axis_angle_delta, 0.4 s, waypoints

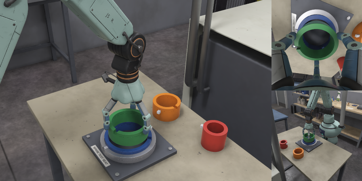R 376 207 958, 0 1 -100, 100 6 0, 116, tips 0 -67 148, 57 33 147, -56 32 147. Camera 202 -489 1539, 23 80 -55, 96 -27 0

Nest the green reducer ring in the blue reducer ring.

position: 0.0 0.2 -0.3; rotation: -0.63 -0.44 0.65 0.5; gripper: 10.1; thumb: 0.0 3.7 -0.2; index: -4.8 -2.8 -0.9; middle: 4.8 -2.8 -1.1
